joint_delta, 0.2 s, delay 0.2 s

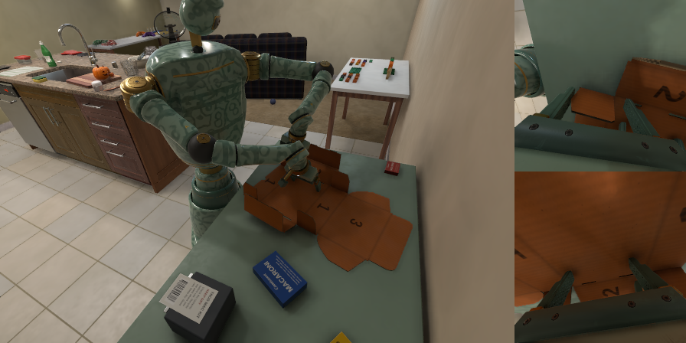R joints 79 -5 -90 56 110 -70 -25, 507 143 18, -8 45 -89, -99 -17 0, 100. L joints 94 45 -108 116 113 -88 15, 385 184 40, -17 -3 -98, 97 16 -18, 89. Torso joints 289. Base. Camera 960 -458 638, -62 50 -60, 65 76 -5

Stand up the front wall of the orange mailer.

R493493498484498501491501 L498443506301766393360499 B500500500
